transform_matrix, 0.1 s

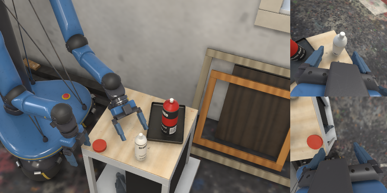R 479 -314 552, 21 0 -98, 0 -100 0, 94. L 650 -171 602, 65 -44 -62, -56 -83 0, 94. Camera 1005 -953 1709, -26 64 -72, 92 38 1
right matrix: 0.979 0.001 0.206 0.479 0.001 -1.000 -0.001 -0.314 0.206 0.001 -0.979 0.552; gripper: 0.094
left matrix: 0.515 -0.562 0.647 0.650 -0.348 -0.827 -0.441 -0.171 0.783 0.002 -0.622 0.602; gripper: 0.094

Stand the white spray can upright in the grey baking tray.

left matrix: 0.508 -0.562 0.652 0.667 -0.348 -0.827 -0.442 -0.182 0.788 -0.002 -0.616 0.590
